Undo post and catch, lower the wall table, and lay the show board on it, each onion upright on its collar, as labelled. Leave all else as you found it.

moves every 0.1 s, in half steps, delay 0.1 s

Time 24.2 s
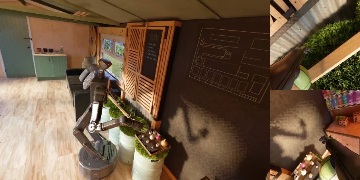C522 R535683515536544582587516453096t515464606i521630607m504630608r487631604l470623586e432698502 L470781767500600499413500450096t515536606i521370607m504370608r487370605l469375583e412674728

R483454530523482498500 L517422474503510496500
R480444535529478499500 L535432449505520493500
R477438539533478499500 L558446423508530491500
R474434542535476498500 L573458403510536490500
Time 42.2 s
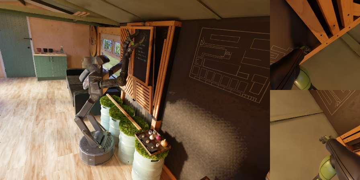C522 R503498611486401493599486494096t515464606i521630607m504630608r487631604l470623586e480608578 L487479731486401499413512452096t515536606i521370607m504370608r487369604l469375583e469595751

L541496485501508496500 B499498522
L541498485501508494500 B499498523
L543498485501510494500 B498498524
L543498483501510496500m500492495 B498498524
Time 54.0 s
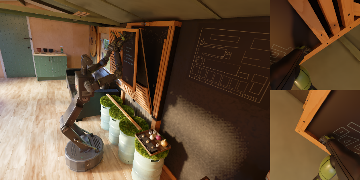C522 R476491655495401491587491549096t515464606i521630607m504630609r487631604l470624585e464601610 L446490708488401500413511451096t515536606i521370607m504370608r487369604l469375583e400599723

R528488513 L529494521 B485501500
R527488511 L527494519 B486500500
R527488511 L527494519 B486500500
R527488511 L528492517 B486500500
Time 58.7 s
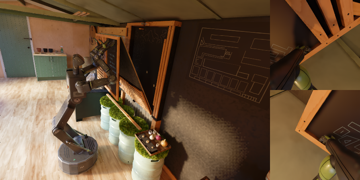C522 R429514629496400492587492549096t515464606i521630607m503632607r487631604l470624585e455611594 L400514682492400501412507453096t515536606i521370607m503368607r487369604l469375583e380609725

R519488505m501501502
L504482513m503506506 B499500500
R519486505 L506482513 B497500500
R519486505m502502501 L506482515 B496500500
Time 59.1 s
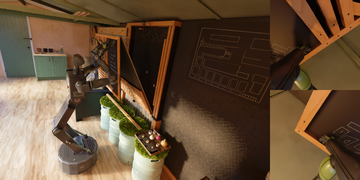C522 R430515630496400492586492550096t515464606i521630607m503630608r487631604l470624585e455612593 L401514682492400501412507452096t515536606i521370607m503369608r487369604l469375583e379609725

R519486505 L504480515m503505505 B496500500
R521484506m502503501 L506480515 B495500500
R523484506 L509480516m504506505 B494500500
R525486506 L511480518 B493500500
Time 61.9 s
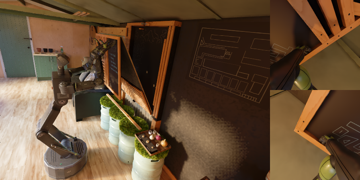C522 R431515631496400492587492550096t515464606i521630607m505629609r487631604l470624585e421619579 L402514683491400501413508452096t515536606i521370607m504370608r487369604l469375583e351617704

R538486517 L526482525m501506504 B483500500
R538486517m499505499 L524482524 B483500500
R536486514m498505499 L524482524 B484500500
R534486514m498506499 L522484524 B484500500
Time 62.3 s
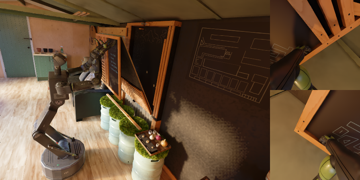C522 R431515631496400492587492549096t515464606i521630607m505630608r487631604l470624585e414619578 L402514683490400501413508452096t515536606i521370607m505370609r487369604l469375583e346617698

R534486514 L523484522 B484500500
R532486514 L523484522m501505504 B485500500
R530484513 L521484522 B486500500
R530484513m498506498 L519484521m500505504 B486500500
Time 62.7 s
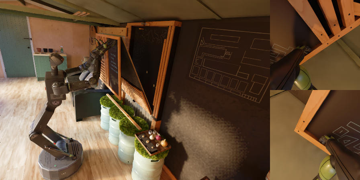C522 R431515631496400492587493549096t515464606i521630607m504629609r487631604l470624585e407619577 L402514683490401501413508452096t515536606i521370607m505371609r487369604l469375583e342617692

R529486511 L519484521 B486500501
R527486511m498507498 L517484519 B487500501
R525486510510500488500 L515484519m500504503 B487500500
R523486510m497507498 L513484518 B488500500
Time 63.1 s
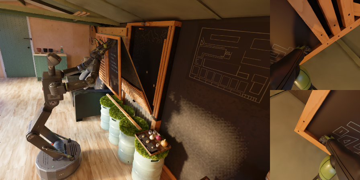C522 R432515631496400492587492550096t515464606i521630607m505630608r487631604l470624585e401618577 L402514683489401501413509452096t515536606i521370607m504370609r487369604l469375583e338616687

R521486510 L511484516 B489500500
R519486509 L509484516m500504502 B490500500
R517486509 L510486514 B490500500
R513486506 L508486514 B491500500
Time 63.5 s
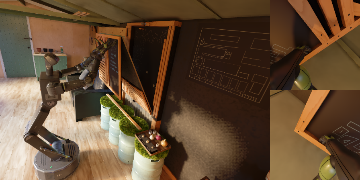C522 R432515631496400491586492551096t515464606i521630607m505630608r487631604l470624585e396617577 L402513683489401501413509451096t515536606i521370607m504370609r487369604l469375583e335615682

R511486506 L506486511 B492500500
R509486506m497507498 L504486511502500490500m499504503 B493500500
R509486506 L502486511 B494500500
R505486505 L502488511 B495500500
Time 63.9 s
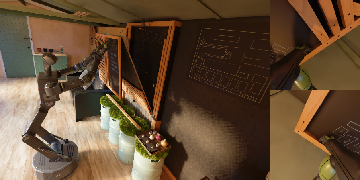C522 R433515631497400491585492551096t515464606i521630607m505630608r487631604l470624585e392615576 L402513683489401501413509452096t515536606i521370607m504370608r487369604l469375583e333613679

R504486503m496507498 L501488508m499504503 B495500500
R502488502 L499488506 B496500500
R500488502 L497488506 B497500500
hold
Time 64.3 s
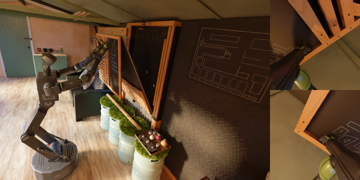C522 R433515631496401491585492551096t515464606i521630607m504630608r487631604l470624585e390614576 L402513684489401501413509452096t515536606i521370607m504370609r487369604l469375583e332613677

L493488503m499503502
R496486499
Lm499502502
hold
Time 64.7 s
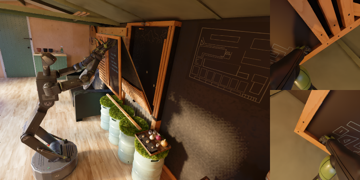C522 R433514631497401491585492552096t515464606i521630607m504630608r487631604l470624585e390614576 L402513684489401501413509451096t515536606i521370607m504370609r487369604l469375583e332612676

hold
R493494503503504494500 L495498503501500494500
R486494500508508489500 L488498500504500490500
R471502491m495509497 L469504493504500487500
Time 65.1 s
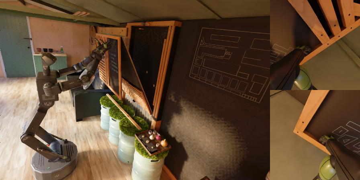C522 R432515630498400491585493552096t515464606i521630607m505629609r487631604l470624585e390615576 L401514683490401501413508451096t515536606i521370607m505371609r487369604l469375583e332614677

R457514480 L454512486m498500501
R446524470508506487500m494507498 L441518478
R443528464 L431520474
R443530464 L429522474m499498500
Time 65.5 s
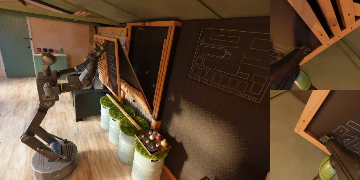C522 R421522625495400492587492549096t515464606i521630607m504632608r487631604l470624585e395626570 L392521678491400501413507452096t515536606i521370607m504372609r487369604l469375583e329623685

R447530465 L431522474
R451530467m496504499 L435522477503498480500m499497500
R455532468m497503500 L437524479
R456532470m497502500 L441524480m500498502
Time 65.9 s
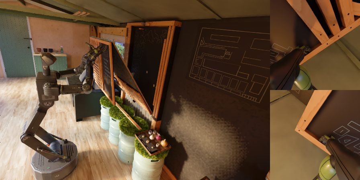C522 R408532618496400493587493549096t515464606i521630607m503634608r487631604l470624585e397635563 L379531670492400501413507452096t515536606i521370607m503370607r487369604l469375583e325632691

R458534471m497501500 L442526482
R460534471m498500500 L446526485
R462534471 L446526485m501500503
R464534472517500487500m498499500 L445526487504498478500
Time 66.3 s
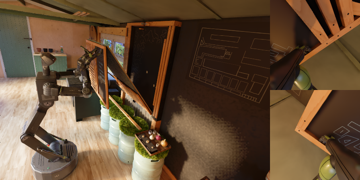C522 R396542611496400493587493549096t515464606i521630607m503634608r487631604l470624585e398643559 L367541663493400501412506452096t515536606i521370607m502369607r487369604l469375583e321639695

R464536472m499498500 L447526487m502501504
R462536471m499498501 L448526485
R462536471m500498501 L446526485m503502505
R464534474m500497502 L447524487e491526503
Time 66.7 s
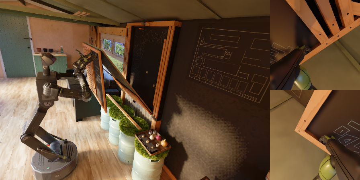C522 R385554605496400493586493550096t515464606i521630607m502633607r487631604l470624585e397651556 L356553657494400501412505453096t515536606i521370607m502367606r487369604l469375583e319647696

R468530474 L451522490e492520501
R479520480m501496503 L462510496504496474500m504504506
R490508488 L473498502m505505506
R503494494m502495504 L486484508m505507507
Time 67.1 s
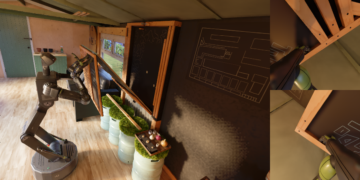C522 R377562601496400493586493550096t515464606i521630607m502633606r487631604l470624585e396657555 L348561653493400501412505453096t515536606i521370606m501365606r487369604l469375583e317652696

Rm502494504 Lm506508507
Rm502494505 L502474514m506509508
Rm503494505 Li499501501m507511508
hold
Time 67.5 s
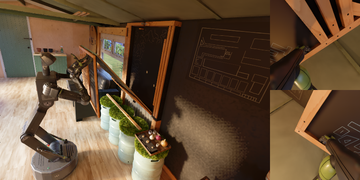C522 R377562601496400493586493550096t515464606i521630607m503630608r487631604l470624585e396658555 L348562653493400501412506454096t515536606i521370607m502365607r487369604l469375583e317653696

Rm503495504 Lm507512507
R512480500 L500472514m507512508 B499500500
R512478500 L500472514i501500500m508512508 B498500500
R512478500m503497503 L499472516m508512507 B496500500
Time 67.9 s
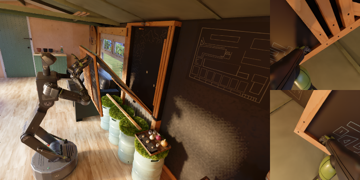C522 R378563601496400493586493550096t515464606i521630607m503628609r487631604l470624585e396658554 L349562653493400501412505454096t515536606i521370607m503367607r487369604l469375583e316653696

R514478500m503498503 L501472516m508513507 B496500500
R514478500m504498503 L501472516m507513508 B495500500
R516478501m504498503 L503472519 B494500500
R520476503m504499503 L505472519m507514508 B494500500
